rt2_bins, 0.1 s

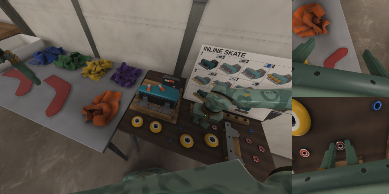R 337 -312 813, 0 -1 -100, 50 87 0, 21. L 398 320 1109, 0 0 -100, -45 89 0, 110. Base. Camera 160 -12 1315, 60 -10 -80, -16 -99 0

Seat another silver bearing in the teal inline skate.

0 128 128 131 128 128 128 255 128 128 128 128 128 128 0 128 128 128
